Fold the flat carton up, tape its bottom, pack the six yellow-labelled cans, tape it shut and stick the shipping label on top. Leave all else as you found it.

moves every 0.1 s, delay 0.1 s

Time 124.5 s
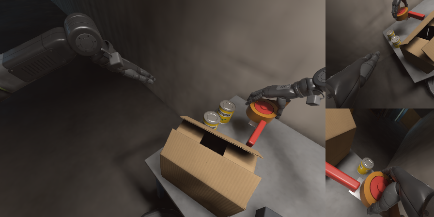C547 R604616355500600500425500566096t517489623i521608623m504605625r487600622l473597606e626567264 L469586345490599490429486431030t556396574i526357597m504347602r483355598l460378585e389556298 E505547

R498447499
R499448499
R498448499e498482508
R499448499t494517501m501480500r502494501e497481509
R499448499e496480510
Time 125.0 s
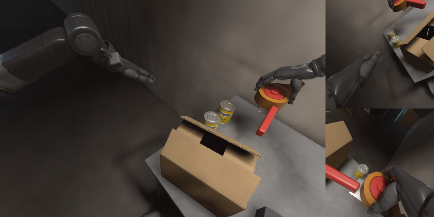C547 R604592355500600500425500566096t516488623i521608623m504605625r487600622l473597606e626559266 L469586345490599490429486431030t556396574i526357597m504347602r483355598l460378585e389556298 E505547

R499458499e496484507
R498476499
hold
hold
hold
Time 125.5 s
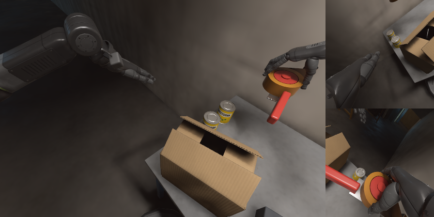C547 R604579355500600500425500566096t514489623i522608623m504605625r488601622l473597606e625554268 L469586345490599490429486431030t556396574i526357597m504347602r483355598l460378585e389556298 E505547

Rt496515501i498478505
hold
R498497498 L498499498
L497499498
R498497498
Rt498516501i497478505
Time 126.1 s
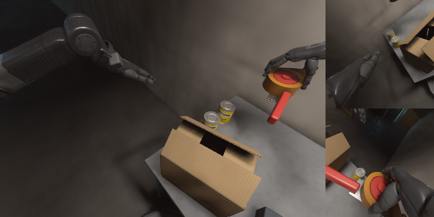C547 R604579355500600500425500566096t514489623i521608623m504605625r488600622l473597606e625555268 L469586345490599490429486431030t556396574i526357597m504347602r483355598l460378585e389556298 E505547

hold
hold
B500502497
B499509488
B497518475
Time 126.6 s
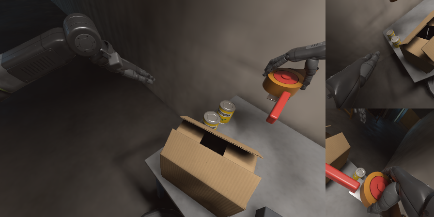C547 R604579355500600500425500566096t516490623i521608623m504605625r488600622l473597606e624555267 L468586345490599490429486431030t556396574i526357597m504347602r483355598l460378585e388556299 E505547

B495529461
B495538449
B494546438
B494551431
B494556424
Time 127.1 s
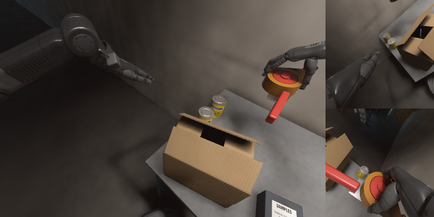C547 R603579355500600500425500566096t516490623i521608623m504605625r487600622l473597606e623554265 L468586345490599491429486431030t556396574i526357597m504347602r483355598l460378585e386556301 E505547

Rt495515501m501480500r503494501 B494558421
B494560419
B494559421
B494555425
B494550432
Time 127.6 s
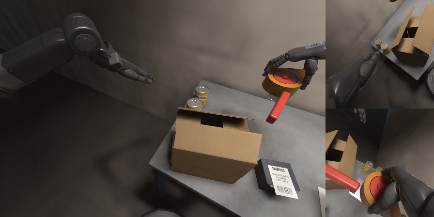C547 R604579355500600500425500566096t516489623i521608623m504604625r488600622l473597606e623555265 L469586345490599490429486431030t556396574i526357597m504347602r483355598l460378585e388556301 E505547

B494544440
B495537450
B496527462
B498517476
B499508488
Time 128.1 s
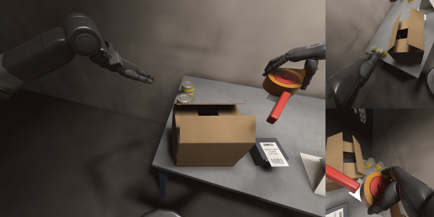C547 R604579355500600500425500566096t515488623i521608623m504604625r488600622l473597606e626555269 L469586345490599490429486431030t556396574i526357597m504347602r483355598l460378585e390556299 E505547

B499505492
B499509483
B499518469
B499526456
B498532445
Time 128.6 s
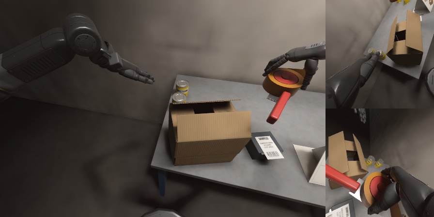C547 R604580355499600500425499566096t515488623i521608623m504604625r488600622l473597606e623555268 L468586345490599490429486431030t556396574i526357597m504347602r483355598l460378585e387556298 E505547

B498537435
B498542426
B498544422
B499545420
B499546419
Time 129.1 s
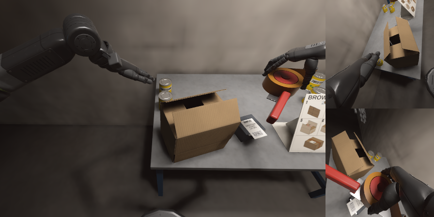C547 R604579355500600500425500566096t515488623i521608623m504604625r488600622l473597606e624555265 L468586345490599490429486431030t556396574i526357597m504347602r483355598l460378585e388556302 E505547

B499545420
B498542426
Rt496517501i499478505m501480501r502495501 B499539432
B498534441
B499527452
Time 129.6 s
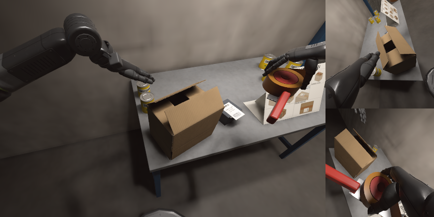C547 R604579355500600500425500566096t515489623i521608623m504605626r488600622l473597606e625555266 L469586345490599490429486431030t556396574i526357597m504347602r483355598l460378585e389556301 E505547

B499520465
B499512478
hold
hold
hold
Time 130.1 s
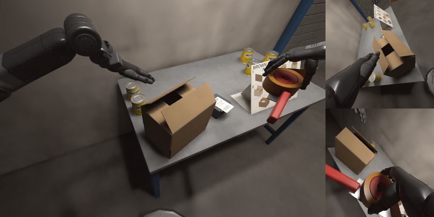C547 R604579355500600500425500566096t515489623i521608623m505605626r488600622l473597606e626555268 L469586345490599490429486431030t556396574i526357597m504347602r483355598l460378585e389556298 E505547

hold
hold
hold
R493494509500507510500t497517501i497478505r502495501 L503502501502504495500
R489491520500514520500 L509506502503509491500
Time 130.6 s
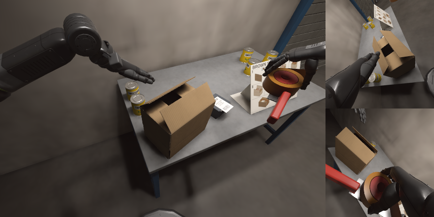C547 R604579355499600500425499566096t515489623i521608623m505605626r488600622l473597606e625555269 L469586345490599491429486431030t556396574i526357597m504347602r483355598l460378585e388557298 E505547

R487491527500519526500 L512509504504512488500
R486491527500519526500 L512509505504512487500
R486492525500520526500 L512509505505512487500
R486491525500520527500 L513508504504512487500
R486491524501519526500 L512508504504512487500
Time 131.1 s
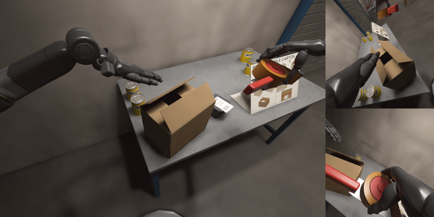C547 R597576367462592505451475584096t516489623i521608623m504604626r488600623l473597606e623559271 L475590347507600497417504445030t556396574i526357597m504347602r483355598l460378585e387563296 E505547

R486492525501519526500e498514500 L512509504504512487500
R485492524500519526500e499512500 L512509505505512487500
R484492524500519527500e498515499 L513509505504512488500
R484493524500519527500e498514499 L513510505504512488500
R484493524501519527500 L513510504504512487500
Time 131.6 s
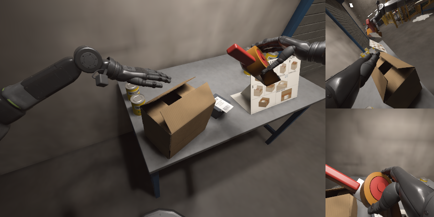C547 R588572382428564525499463593096t515489623i521608623m504605626r488600623l473597606e622568271 L483595351529596500410528466030t556396574i526357597m504347602r483355598l460378585e389574295 E505547

R483494524501519526500 L512510504505512487500
R482493524501519526500 L512509505504512487500
R481493523500519526500 L512509505504512488500
R482493523500519525500 L512509505504511488500
R482493521500517524500 L511508504504510489500
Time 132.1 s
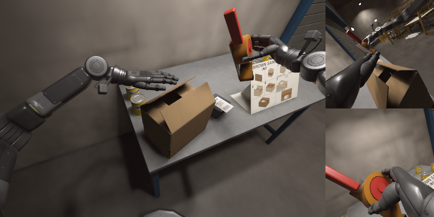C547 R581569394419533548540471587096t514489623i521608623m504605626r488601622l473597606e620571273 L490599353547588499413546484030t556396574i526357597m504347602r483355598l460378585e395583296 E505547

R484492518501515521500e493463517 L510507504504509490500
R485493517501514520500e487468522 L510507503504509491500
R485494520500516521500e481477524 L511508504504510490500
R484494520500516522500 L511508505503510490500
R489494514500512515500 L507504503502507493500
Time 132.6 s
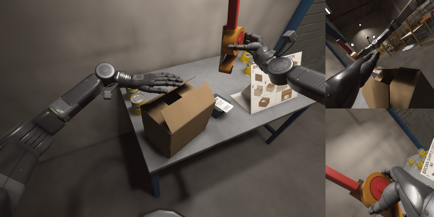C547 R573565406429500571571495571096t514489623i521608623m504605626r488601622l473597606e613556284 L497604356563578495422563504030t556396574i526357597m504347602r483355598l460378585e408593299 E505547

L503502500
Rt500517501i498477505m501480500r501495501
hold
hold
hold
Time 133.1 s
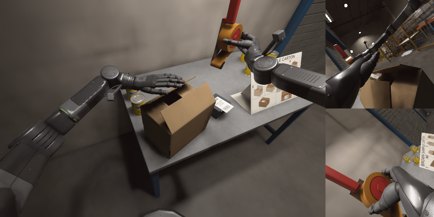C547 R571565409435494576576502565096t515490623i520608623m504605626r488601622l473597606e611555286 L498605356566575493425566508030t556396574i526357597m504347602r483355598l460378585e410594300 E505547

hold
L499499500
hold
hold
hold
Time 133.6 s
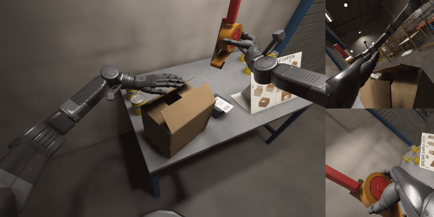C547 R571565409435495576576502565096t515490623i520608623m504605626r488601622l473597606e611555286 L498605357566575493425566508030t556396574i526357597m504347602r483355598l460378585e410594300 E505547

R499510500500501502500 L504511493
R498523500499501504500 L509522488
R497533500498502506500 L513531484e503514492
R497530500499502506500 L511529487
R497531499499502505500 L503526493500500502500
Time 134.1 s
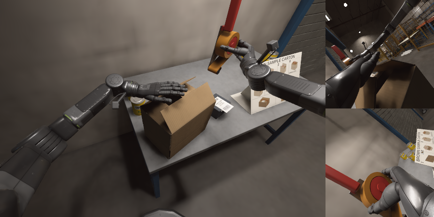C547 R571576409437492578577508563096t515490623i520608623m504605626r488601622l473597606e610563287 L503615352566575493425566508030t556396574i526357597m504347602r483355598l460378585e410599297 E505547

R497532498498501504500 L495524501501500504500t499500500
R496532497498500503500e493516503 L489521507501500506500
R496530497498500503500 L488522508501500508500t500500501
R494529495 L491520505502500509500
R494528494498500502500 L494519501502500509500t501501502
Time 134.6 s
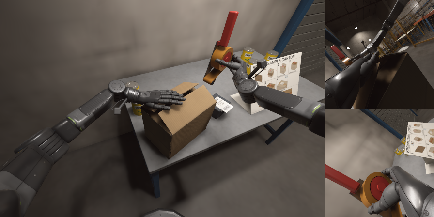C547 R569592409438491578577514562096t515490623i520608623m504605626r488601622l473597606e607571288 L499626355558581493419558508029t555395573i526357597m504347602r483355598l460378585e412599298 E505547

R494526494 L496520499502500509500t501501502
R494526494499500502500 L497521498502500510500t502502502
R493526494499500502500t497517501i499476505m501481500 L498521498502500510500
R494524494499500502500 L497519499502500509500t502502502
R496515496499500501500 L497513499501500506500
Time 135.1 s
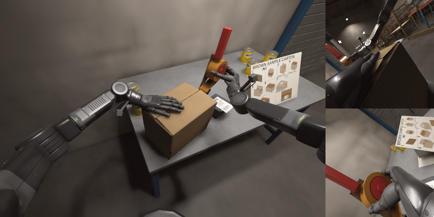C547 R567606406438491578576518562096t514490623i520608623m504605626r488601622l473597606e604579287 L497634355545589495411545510030t556396574i526356596m504346602r483355597l460377585e412598299 E505547

L498508498
Lt500501501r499501501
hold
Li501502502m500502502
Lr500501502
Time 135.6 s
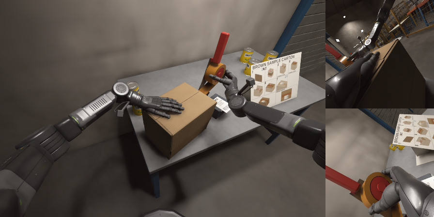C547 R566607406438492578576518562096t513489623i521608623m504605626r488601622l473597606e604580287 L497635355544590495411545509031t554396574i527356596m504345600r482354596l460377585e412598299 E505547

R499498498t500517502 Lt501501502m500503503r500502502
R496498492500500501500e504496498 Li500502503r500502503
R493498486499499501500 Lt501501501
R491497484 Lt501501501
R491498486500499501500 Lm500503503
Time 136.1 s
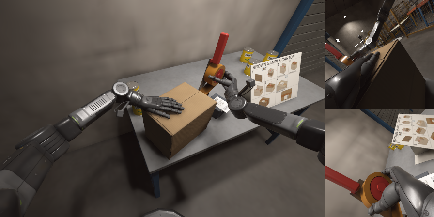C547 R564607402438492578576519562096t514488623i521607623m503605626r488601622l473597606e606579286 L497635355544589495411545509030t555396575i527356596m504346601r482354597l460377585e412598299 E505547

R491498489 Lt502501501m500503504r500503503
R491498491
R490498492500499500500 Li501502502r500502502
R488499492 Lt503502501
R490500493t506517502i496477505m500479501 Lt502502501m501504504r500502502
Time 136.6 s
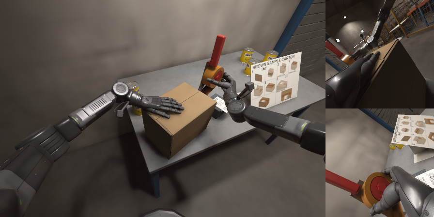C547 R561607398438492578576518563096t508489622i522607623m505606625r488603622l473597606e607579284 L496635355545589495411545510031t557396574i527356596m505346601r483355597l460377585e412598299 E505547

Lt501501501i500502503m500504504
Rt509517502r500493502 Lt500500501
R495499498t510517502 Li499502502r499502502
Lt498500501i499503503m498503504
R494495497500499501500
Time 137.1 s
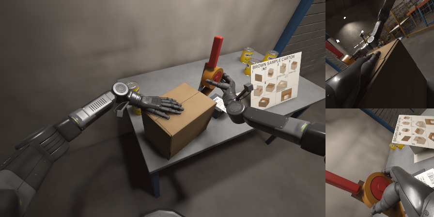C547 R561607398438492578576517563096t509490623i522609623m505607625r488604622l473597606e607579284 L496635355545589495411545510030t558397574i528357597m506347602r483355597l460377585e412598299 E505547

R491489495501499499500t511516502i495476506m499478501r500493502 Lt498500501i499502501
R489483493503500497500 Li498501501
R488481493503500496500 Lt499500501m498503503
R488481492504499496500t511516502i495474506r500494501 Li498501500
R489481493504499496500e502491501 Lt499500501i498501500
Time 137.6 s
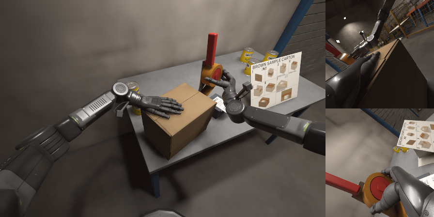C547 R558601396437492577577506564096t510490623i521610623m504607626r487604623l473597606e609578284 L496635355545589495412546510030t556396575i527357597m505347602r482356598l460377585e412598299 E505547

R489481493503499497500 Li498501500
R489480493503499497500 Li499500499r499501502
R490482494503499497500t512517502i496476505 Li499500498
R492483496502500498500 Li499499497
R494485497501500499500 Li499498496r500502502
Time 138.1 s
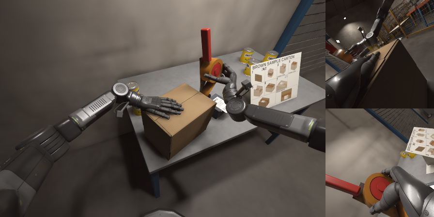C547 R556593394436491576577494564096t511490623i521609623m503607626r487604622l473597606e610575284 L496635355545589495412546510030t556396575i527356597m504347602r482355598l460377585e412598299 E505547

R496486498500500500500 Li499498496r500503503
R495487497500500500500 Li499498495
R493488495501500500500 Li500497493r500501501
R490492493502499499500
R489494492502500498500t499517501i500477505r502496501 Li501498496
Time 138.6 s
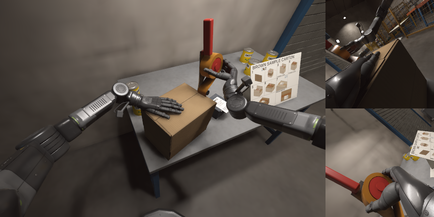C547 R554588392435491576576489564096t523489623i518608623m501605626r486601623l473597606e611573284 L497635355545589495411545510031t556396574i526354592m504346601r482355597l460377585e413598299 E505547

R487496489503500497500t497517501m503481500 Li501502503r500502502
R484498487503500497500t496517501e498500502
R483500485503500497500t494516501r502497500e498501502 Lt499500500
R482501485504500497500e497502503 Li500502503r501502502
R486501487503500497500t493516501i500476505m504480500e497504502 Lm499504504
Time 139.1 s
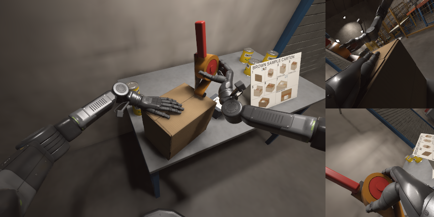C547 R547587387435491576576483563096t521490623i518608623m502605626r487601623l473597606e610573284 L497635355545589495411545510030t555396574i527355595m504346601r482355597l460377585e413598299 E505547

R491500493
Rt492516501i500476506r501495501 Lt499500501m498504505
Li500501502m498504505r500502503
R500500499
R500498499t491517501i500475506r501496501 L499502499t501501501r500503503
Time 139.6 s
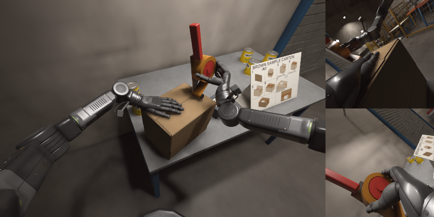C547 R544587384435491575575481563096t520490623i520609623m504605626r488601623l473597606e610574285 L497635356545589495411545510030t554395574i527355596m504346601r482355597l460377585e413598300 E505547

R500483499 L500482499i500501501r500502502e493488505
R500465499 L500460500i499500500r500502502e489479508
R500450499t493517501m502480500r502496501 L500441500t502501501i500501500m499503503e487473510
R500449497 L499436498t501500500m501498498r500499499
R499448497 L499436497m501497496
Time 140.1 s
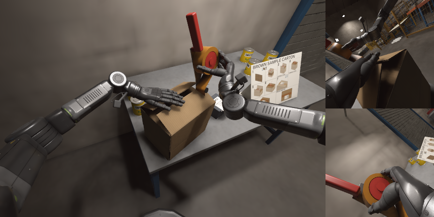C547 R544573384435492575575481563096t512489623i521607624m504606626r488603623l473597606e612566283 L496616355543590495410543510028t556397575i527357597m503350606r482357599l460377585e408589302 E505547

R500451498502500500500i498478505r501494501e504477499 L499440498i500499500
R499468499 L499461499t501500499m501498498r500499499
R499485499 L499483499
Rt500516502 Lt499500500i500500499
Li500501500
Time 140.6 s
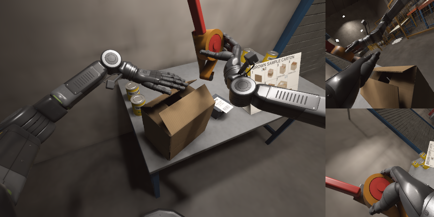C547 R544561384435491575575480563096t511489623i521607624m504606626r488603623l473597606e614561283 L496601355543590495410543510030t557396574i527356597m504346602r482355597l460377585e407583304 E505547

hold
Rt502517502i497478505 Li500501500
R500498498500500500500 Li500501500
L500499498i500497496
R501498498
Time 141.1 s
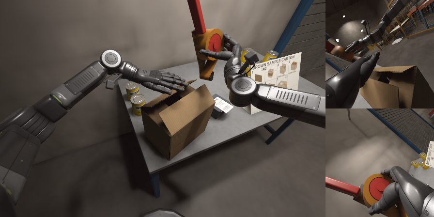C547 R544560384435491575575480563096t513488623i521606624m504605626r488602623l473597606e614560283 L496601355543590495410543510027t555396575i526362603m504346602r482355597l460377585e406583304 E505547

Rt502517502r500494501
hold
R499498499
hold
B500498502
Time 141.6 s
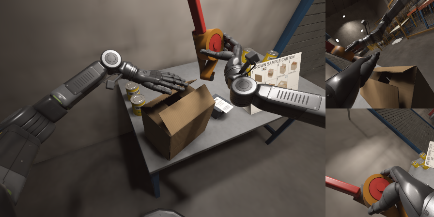C547 R544560384435491575575480563096t514488623i520606624m504605626r487602623l473597606e614560283 L496601355543590495410543510028t555396575i526360601m504346602r482355597l460377585e406583304 E505547

B502493509
B504485521
B506477533
B508469543
L504498499 B510462552
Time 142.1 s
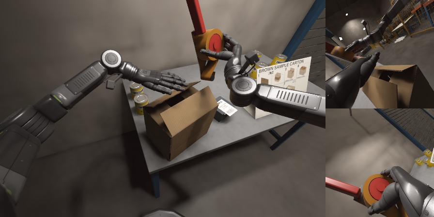C547 R545560384435491575575480563096t514488623i520606624m504604626r487602623l473597606e615561283 L497601355543590495410543510029t555396575i526360601m504346602r482355597l460377585e408583304 E505547

B512455561
B514450570
B516447575
B517444579
Ri498480504m501481500r503495501 B518441583
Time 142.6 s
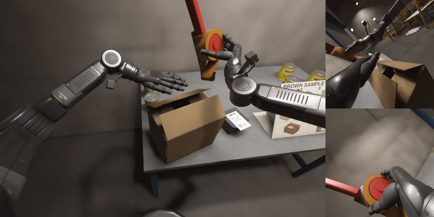C547 R544560384435491575575480563096t514488623i520605624m504604626r487602623l473597606e614561284 L497601355543590495410543510029t555396575i526359601m504346602r482355597l460377585e407583305 E505547

B519440585
B519439586
B518440583
B517443579
B516447574
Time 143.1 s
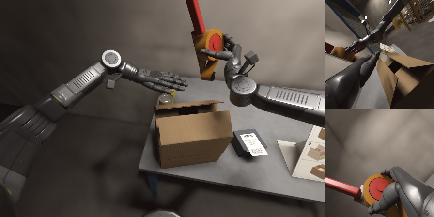C547 R544561384435491575575480563096t515488623i520605624m504604626r487602623l473597606e612561280 L496601355543590495410543510029t555396575i526359601m504346602r482355597l460377585e405583307 E505547

B514451569
B512456562
B510463552
Li500501500 B508469543
Li501497496 B506477532
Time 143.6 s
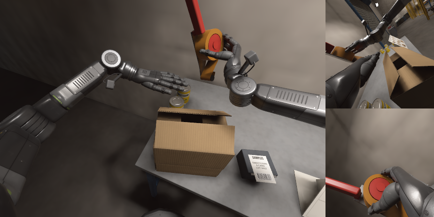C547 R544561384435491575575480563096t515488623i520605624m504604626r487602623l473597606e613561283 L496601355543590495410543510028t555396575i526360601m504346602r482355597l460377585e405583304 E505547

B504485521
B502493510
hold
Li500497496
hold
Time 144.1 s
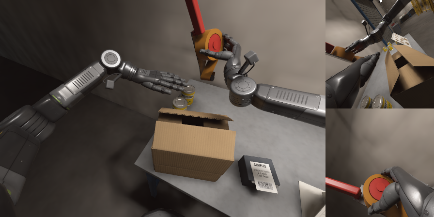C547 R544560383435491575575480563096t515488623i520605624m504604626r487602623l473597606e614560283 L496601355543590495410543510029t555396575i527359601m504346602r482355597l460377585e406583304 E505547

Li500501500
Li500497496
hold
hold
hold
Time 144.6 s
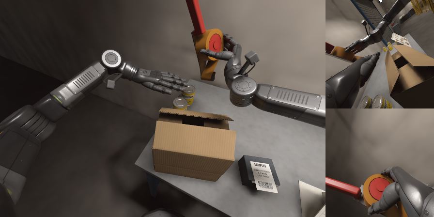C547 R544561384435491575575480563096t515488623i520605624m504604626r487602623l473597606e614561283 L496601355543590495410543510028t555396575i526360601m504346602r482355597l460377585e406583304 E505547

R505475496504492496500 Li500501500
R513455493507484491500 Li501497496
R524454490508479485500
R526476487504479481500
R524496490501485482500
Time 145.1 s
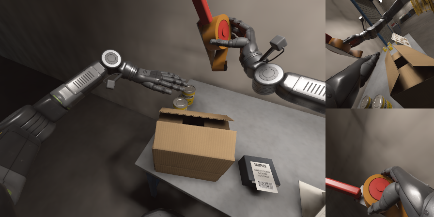C547 R549548381420496560557465574096t515488623i520605624m503604626r488602623l473597606e620556276 L497601355543590495410543510029t555396575i527360601m504346602r482355597l460377585e407583304 E505547

R517505493498491487500
R511508496498495490500 Li500501500
R510507496498496491500 Li500497496
R509507496498496491500 Li500497496
R512510495497496490500
